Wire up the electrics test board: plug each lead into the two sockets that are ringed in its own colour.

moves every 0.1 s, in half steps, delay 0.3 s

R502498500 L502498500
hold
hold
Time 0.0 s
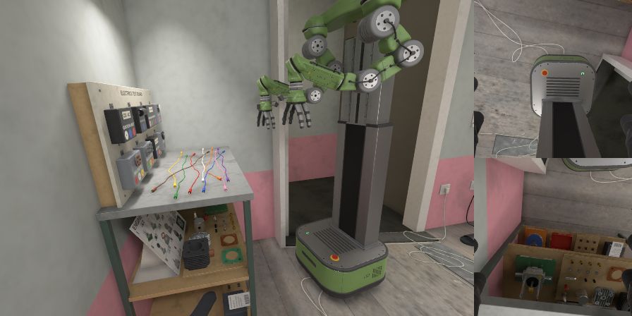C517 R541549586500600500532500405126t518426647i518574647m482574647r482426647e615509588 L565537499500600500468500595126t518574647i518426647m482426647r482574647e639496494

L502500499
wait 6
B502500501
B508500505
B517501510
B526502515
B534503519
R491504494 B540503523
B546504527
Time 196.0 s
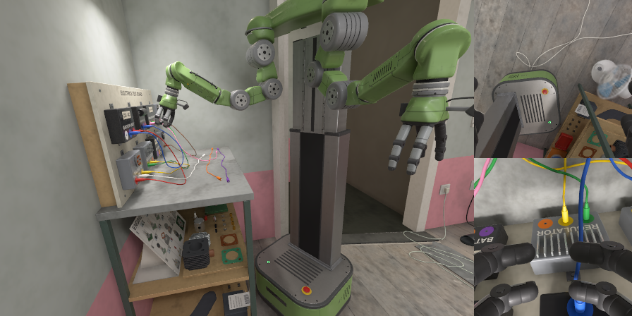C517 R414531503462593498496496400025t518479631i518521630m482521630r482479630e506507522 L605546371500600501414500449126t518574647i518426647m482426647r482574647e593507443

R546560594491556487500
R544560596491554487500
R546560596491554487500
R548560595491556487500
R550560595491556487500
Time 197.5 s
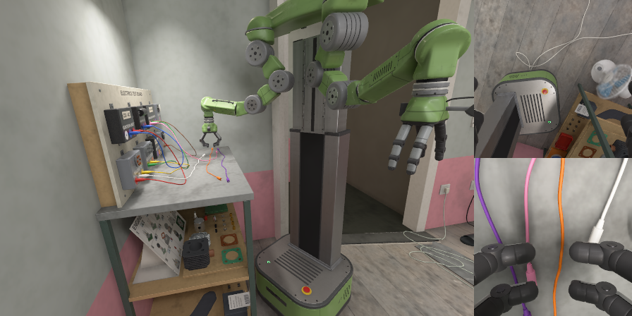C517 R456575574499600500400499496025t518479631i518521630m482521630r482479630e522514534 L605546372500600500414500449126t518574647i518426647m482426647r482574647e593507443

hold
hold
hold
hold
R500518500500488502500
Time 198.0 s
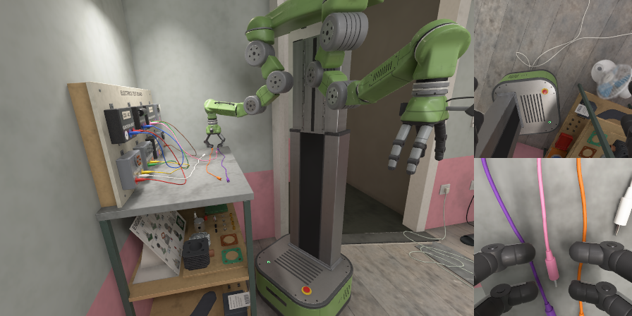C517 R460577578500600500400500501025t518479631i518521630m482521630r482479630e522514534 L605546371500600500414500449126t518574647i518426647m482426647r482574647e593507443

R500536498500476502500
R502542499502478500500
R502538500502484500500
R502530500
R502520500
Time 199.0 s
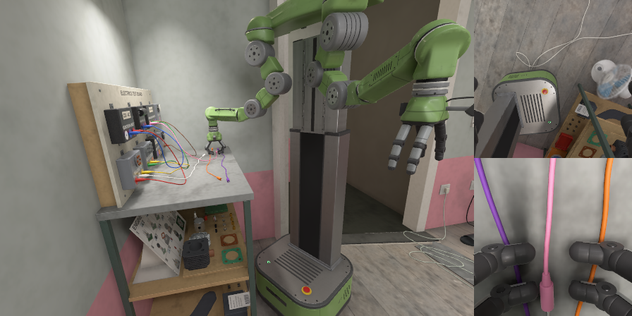C517 R460588578500600501401500485025t518479631i518521630m482521630r482479630e523519534 L605546371500600501414500449126t518574647i518426647m482426647r482574647e593507443

R500504500
Rt500504500i500495500m500495500r500505500
Rt500503500i500495500m500495500r500505500
Rt500503500i500495500m500495500r500505500
Rt500503500i500495500m500495500r500505500
Rt500504500i500495500m500495500r500505500
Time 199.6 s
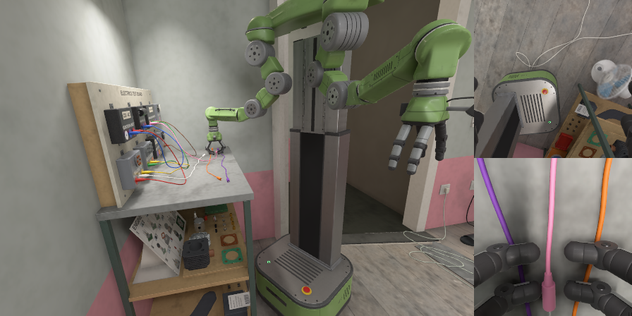C517 R460588578500600501401500485016t518484631i518515631m482515631r482483631e523519534 L605546371500600501414500449126t518574647i518426647m482426647r482574647e593507443

Rt500504500i500495500m500495500r500505500
Rt500504500i500495500m500499500r500501500
Rt500504500i500495500
Rt500504500i500495500
Rt500504500i500494500
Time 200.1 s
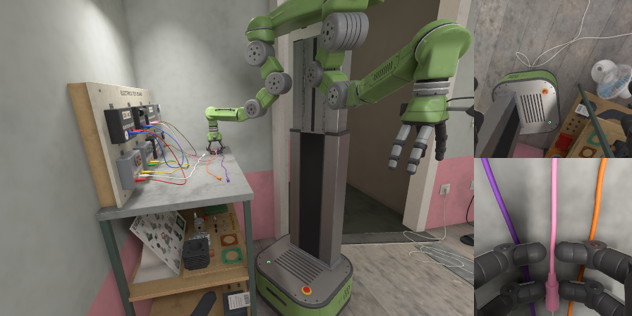C517 R460588578499600501401500485002t518489631i518507631m482511631r482486631e523519534 L605546371500600501414500449126t518574647i518426647m482426647r482574647e593507443

Rt500505499i500494499
Rt500504497i500494496m500494497r500506497
Rt500511491i500483487m500483489r500517489
Rt500518486i500474478m500475481r500526481
Rt500519485i500472475m500473479r500528479
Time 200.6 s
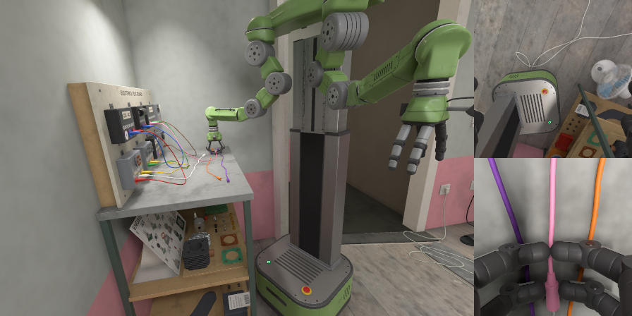C517 R460588578499600500401499485000t518491632i518506632m482511631r482486631e523519534 L605546371500600501414500449126t518574647i518426647m482426647r482574647e593507443

Ri500473477m500474481
Rr500527481
hold
hold
hold
R502498500
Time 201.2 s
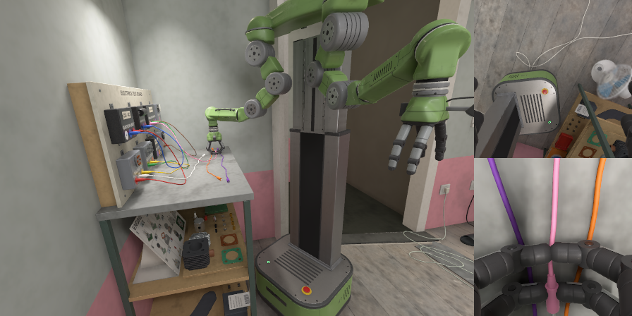C517 R459589578499600501401499485000t518493630i518505630m482509629r482489629e523519534 L605546371500600501414500449126t518574647i518426647m482426647r482574647e593507443

R502492500
R500480500
R500468500i500473477
R502458500
R502456500
R502470500
Re495514503
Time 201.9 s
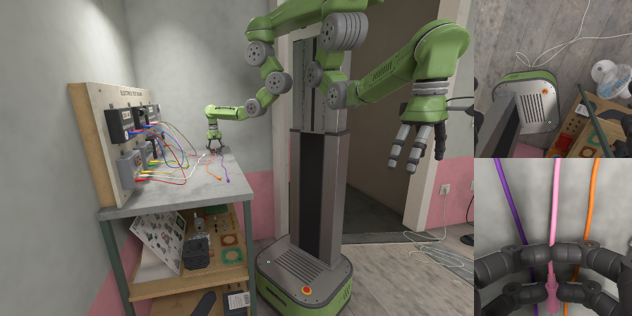C517 R460584578499600500401500485000t518493630i518505630m482509629r482489629e523516534 L605545372500600500414500449126t518574647i518426647m482426647r482574647e593507443

Re495516503
hold
hold
hold
hold
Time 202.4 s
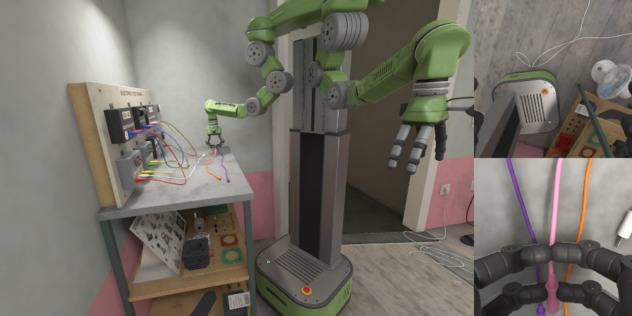C517 R460578578499600500401500485000t518493630i518505630m482509629r482489629e523517534 L605546371500600500414500449126t518574647i518426647m482426647r482574647e593507443

R483478504501484502500
R465454508503466505500
R450438510504454507500
R441434512506448508500
R433430510506444508500
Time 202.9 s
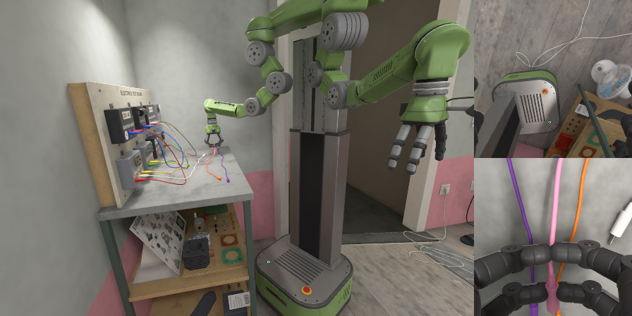C517 R456574578498600501404498473000t518493630i518505630m482509629r482489629e521516535 L605546371500600500414500449126t518574647i518426647m482426647r482574647e593507443

R434430508506444508500
R433430510506444510500
R432430509506444510500
R432430509508446510500
R429428511508444510500
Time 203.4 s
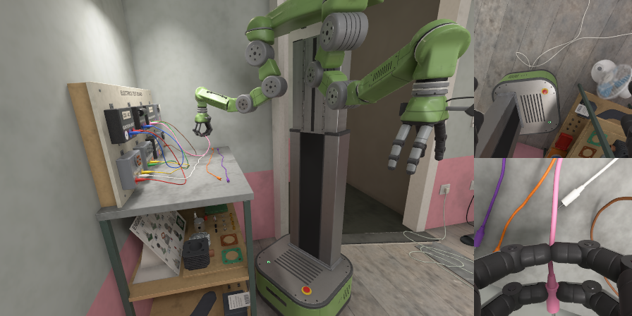C517 R438555581489599504430495428000t518493630i518505630m482509629r482489629e509511541 L604546372500600500414500449126t518574647i518426647m482426647r482574647e593507443

R429430511506444510500
R429434513506444510500
R424448514506446510500
R420464513506448510500
R423486511506456508500
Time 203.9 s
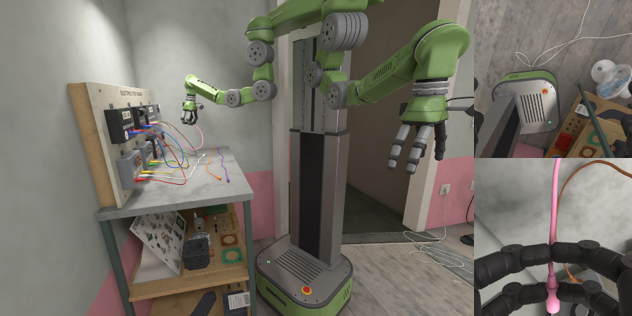C517 R418537584479598501477496403000t518493630i518505630m482509629r482489629e494502549 L604546372500600501414500449126t518574647i518426647m482426647r482574647e593507443

R430502509504466507500
R443508506503480505500
R456508501
R478504498501500502500
hold
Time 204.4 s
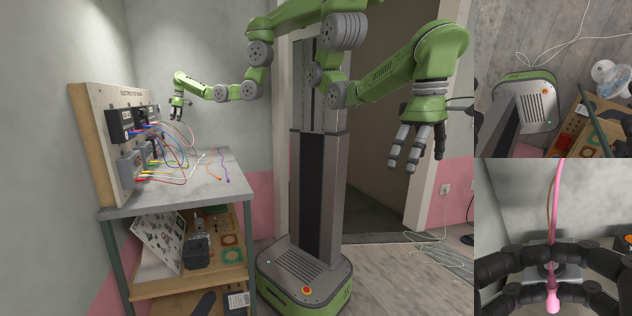C517 R397533587475597496514499401000t518493630i518505630m482509629r482489629e479496555 L604545372500600500414500449126t518574647i518426647m482426647r482574647e593507443

hold
hold
hold
hold
R490498499501500502500
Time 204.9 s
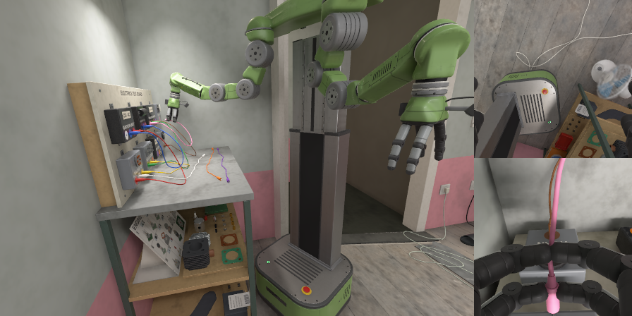C517 R394534586474596496514500401000t518493630i518505630m482509629r482489629e477495556 L604546372500600500414500449126t518574647i518426647m482426647r482574647e593507443

R479496501
R482494499500500502500
R488494497
R492496498
R494494499
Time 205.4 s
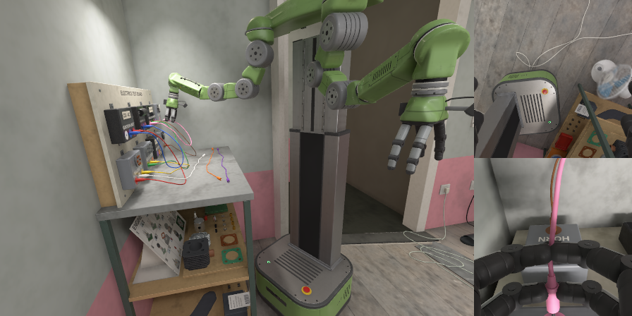C517 R390534586473596497514500401000t518493630i518505630m482509629r482489629e474494556 L604545372500600500414500449126t518574647i518426647m482426647r482574647e593507443

R496496499
R496496499
R496496499500500502500
R494496499499500506500
R490492498500500508500
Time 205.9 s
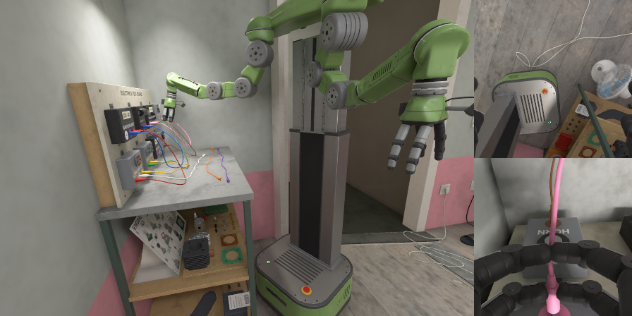C517 R388533586473596496514500401000t518493630i518505630m482509629r482489629e473493556 L604545372500600500414500449126t518574647i518426647m482426647r482574647e593507443

R488488497499500510500
R484484498499500512500
R482482497499500512500m500473480
R479482495497500514500m500473479
R473482493497502514500
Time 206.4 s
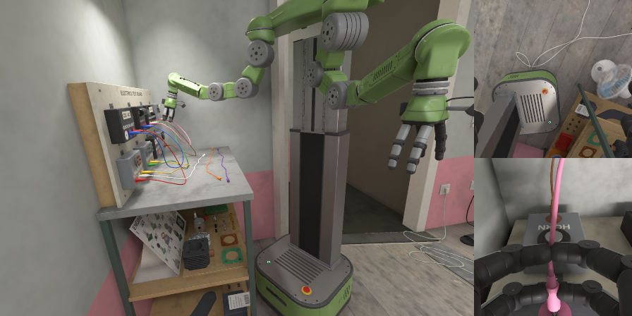C517 R387532586466594496514501401000t518493630i518505630m482510630r482489629e474495556 L605545372500600500414500449126t518574647i518426647m482426647r482574647e593507443

R473484493t501517487
R472486495501500504500
Rm500472477
hold
hold
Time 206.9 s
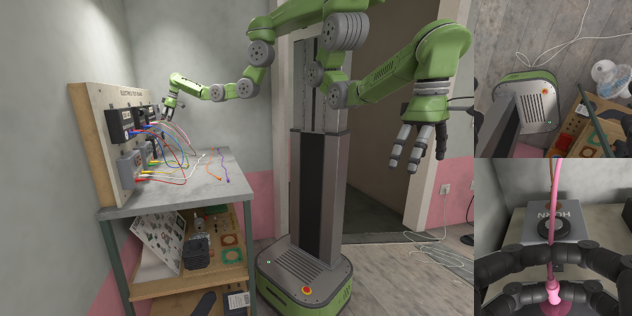C517 R385531586461592495514501401000t518494629i518504630m482510631r482489630e475496556 L605545372499600500414500449126t518574647i518426647m482426647r482574647e593507443

hold
R494494499i500474478m500472477
R502498500t500510492i500482485m500480484r500519486
R502500500t500497499i500501496m500496495r500504496
Rt500487503i500515500m500509499r500492500
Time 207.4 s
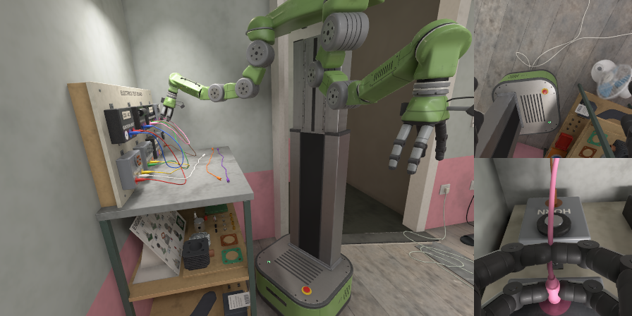C517 R384531586460592495514501401000t518494629i518504630m482510631r482489630e475496556 L605545372500600500414500449126t518574647i518426647m482426647r482574647e593507443

Rt500486502i500517501m500511500r500490501
R504496499t500487502i500517502m500511501r500489502
R518488503t500496500i500507501m500505501r500495501
R536478505500502500500i500501501m500501501r500499501
R561478503498508500500t500502500m500499500r500501500
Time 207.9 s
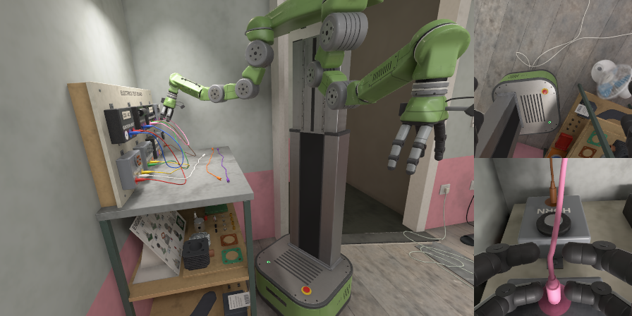C517 R385531586460591495514501401028t518478631i518522630m482521630r482479630e476496556 L604545372500600500414500449126t518574647i518426647m482426647r482574647e593507443

R581482500497516497500
R594490495493530494500i500499500
R601498493490542491500
R605502492488548489500
R609502493488552489500
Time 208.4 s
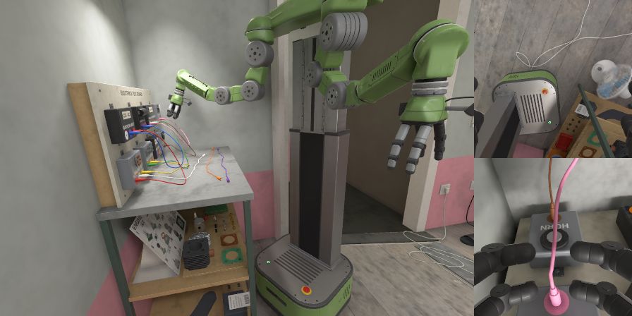C517 R404527586461592499497497400025t518480631i518521631m482521631r482479631e487501553 L604545372500600500414500449126t518574647i518426647m482426647r482574647e593507443

R611504493488554489500
R609504493488554489500
R605506492488554489500
R595516491489556487500
R565544481489556487500
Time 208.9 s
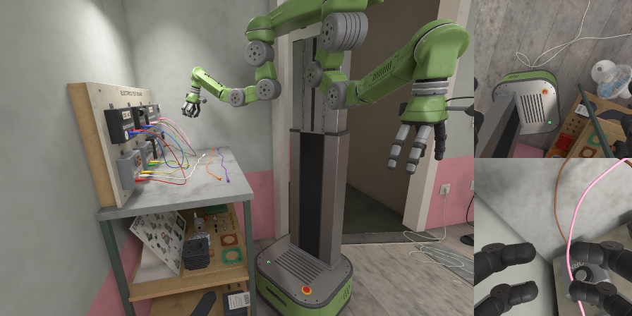C517 R430528584469595506454490412025t518480631i518521631m482521631r482479631e507503544 L604545372500600500414500449126t518574647i518426647m482426647r482574647e593507443

R534572473488554489500
R512594468488554489500
R501602465488556489500
R497604464488554489500
R497600464490554491500
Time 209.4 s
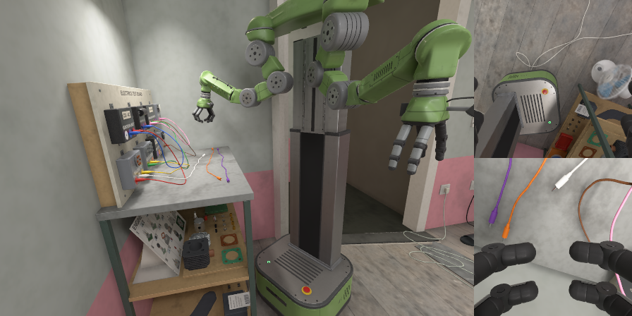C517 R445542579483598508415490448025t518480631i518521631m482521631r482479631e518506536 L605546371500600500414500449126t518574647i518426647m482426647r482574647e593507443

R492596459490554491500
R487590455490552491500
R482584458491546494500
R482576466493538494500
R487566480495524497500
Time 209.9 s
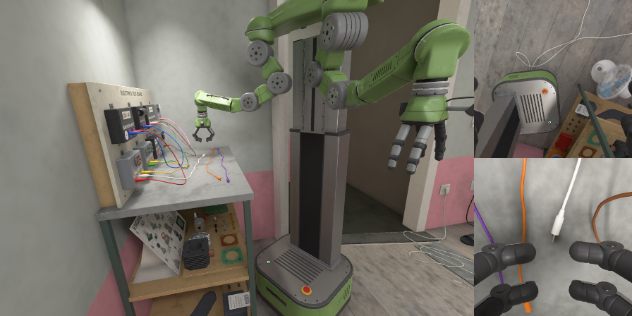C517 R443570568496600504400496497025t518480631i518521631m482521631r482479631e516511535 L605546371500600500414500449126t518574647i518426647m482426647r482574647e593507443

R494556492496512499500
R500544498
R504528501
R503512503
Re509542496
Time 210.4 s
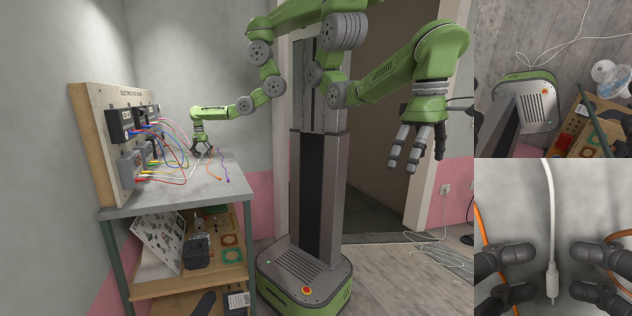C517 R440588562501600500402501518025t518480631i518521631m482521631r482479630e511515536 L604546372500600500414500449126t518574647i518426647m482426647r482574647e593507443

R502502500
Re507542496
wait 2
R501502496t500502500i500497500m500497500r500503500
R501502494t500504500i500495500m500495500r500505500
Rt500504500
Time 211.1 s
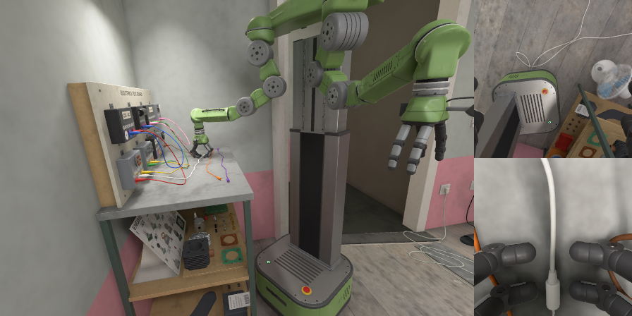C517 R440589563500600500402500518025t518480630i518521630m482521630r482479630e512515536 L605546371500600501414500449126t518574647i518426647m482426647r482574647e593507443

Rt500503500i500495500m500495500r500505500
R502502499t500503500i500495500m500495500r500505500
Ri500495500m500495500r500505500
Rt500503500i500495500m500495500r500505500
R502502500t500503500i500495500m500501500r500499500
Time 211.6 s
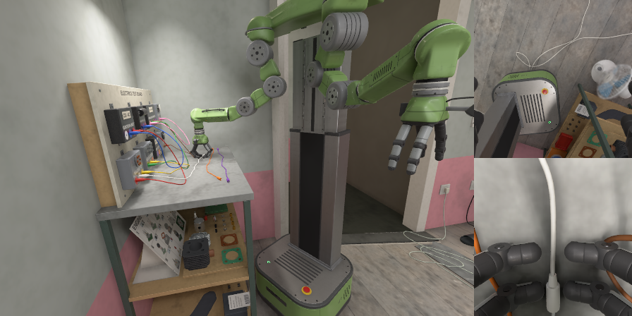C517 R440589562500600500402500517015t518485630i518516630m482514630r482486630e512515535 L605546371500600501414500449126t518574647i518426647m482426647r482574647e593507443

R502502500500500500500t500504500i500495500m500501500r500499500
Rt500504500i500495500
Rt500504500i500495500
Rt500504500i500495500
Ri500495500
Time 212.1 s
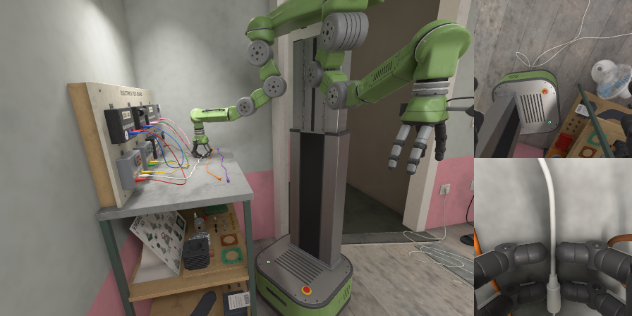C517 R440589562500600500402500518002t518491630i518508630m482513630r482487630e512515535 L605546371500600501414500449126t518574647i518426647m482426647r482574647e593507443

Rt500504500i500495500
R502498500t500503497i500494496m500494497r500506497
R502492500t500511492i500483488m500483490r500517490
R502480500t500517486i500474478m500474482r500526482
R502466500t500518485i500473476m500474480r500526480
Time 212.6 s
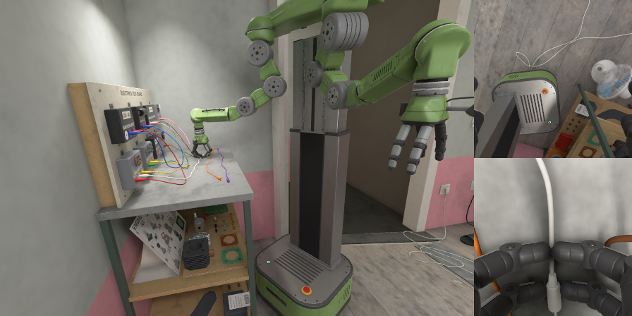C517 R440588562500600500402500518000t518492631i518507632m482513630r482487630e512515535 L605546371500600501414500449126t518574647i518426647m482426647r482574647e593507443

R502450499502494500500t500518486i500473477
R501432496504488499500r500526481
R502412490505478497500
R502398484507468498500i500475479m500474481
R503396466511458497500t500516488
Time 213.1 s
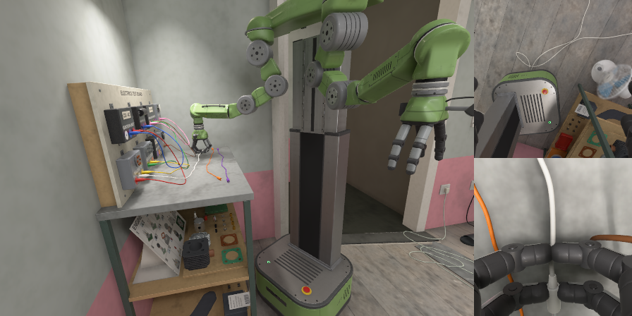C517 R440575561500600502401500511000t518495629i518503629m482510629r482489629e513512535 L605546372500600500414500449126t518574647i518426647m482426647r482574647e593507443

R502406443511454497500r500526481
R499432415511454497500
R496458394511454497500i500475479
R495472383511456497500
R493474381509456496500t501517487
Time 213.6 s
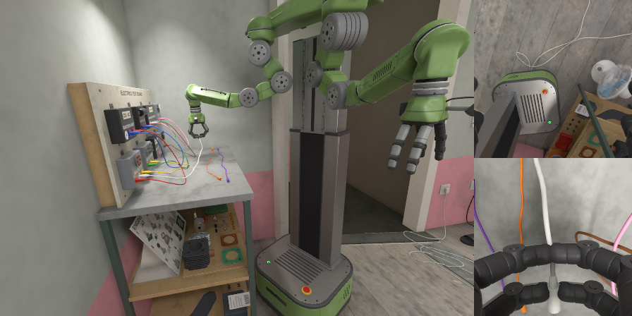C517 R440552546499599513404502472000t518495629i518504629m482510629r482490629e516504531 L605546371500600500414500449126t518574647i518426647m482426647r482574647e593507443

R493474381509456496500
R491474380509454496500
R491472380509454496500
R494472379511454497500
R495472381511456497500t499517487
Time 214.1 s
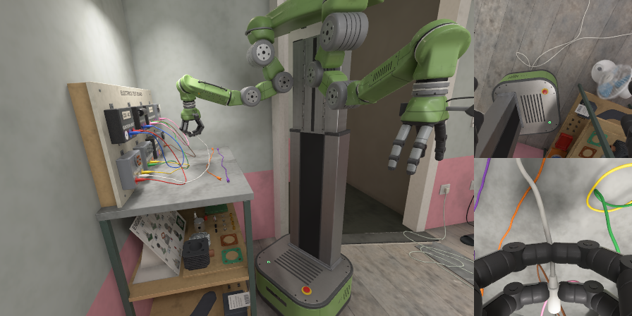C517 R438545513494597522424510436000t519495629i518504629m482510629r482490629e514502524 L605546371500600500414500449126t518574647i518426647m482426647r482574647e593507443

R493470381509456498500
R495470383509454498500
R496472386509454498500
R496470386509456498500i500473477
R496470387509456498500m500473480r500527480
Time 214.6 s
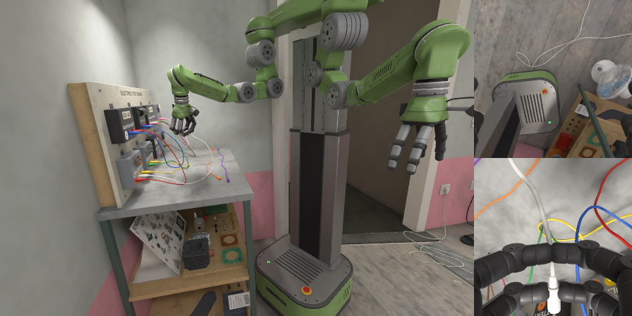C517 R436538484487595528454519413000t518494630i518505630m482510629r482490629e505497510 L604546371500600500414500449126t518574647i518426647m482426647r482574647e593507443

R495470389511454499500
R493472391511454499500e478468426
R479482404509458498500
R463496420507462498500
R447512447504472499500
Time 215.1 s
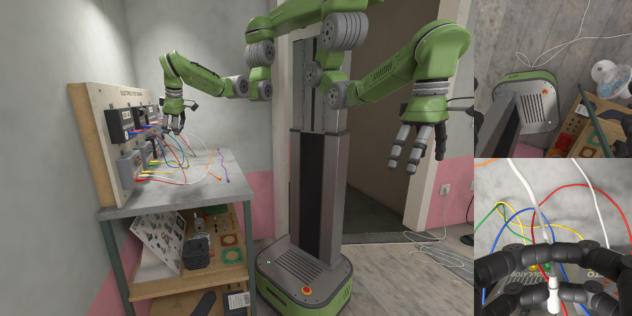C517 R434529450475592531498532405000t518494630i518505630m482510629r482490629e498490491 L605546371500600501414500449126t518574647i518426647m482426647r482574647e593507443

R439522472500486500500
R443522490498494501500
R453516496
R474508504
hold
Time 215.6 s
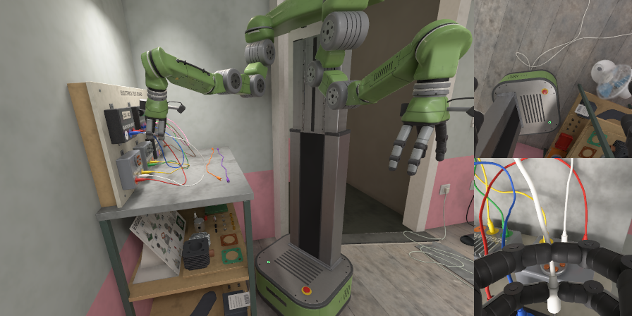C517 R420533438471591530515535408000t518494630i518505630m482510629r482490629e488486478 L604546371500600501414500449126t518574647i518426647m482426647r482574647e593507443

hold
R500498502
R500500502500500500500
hold
hold
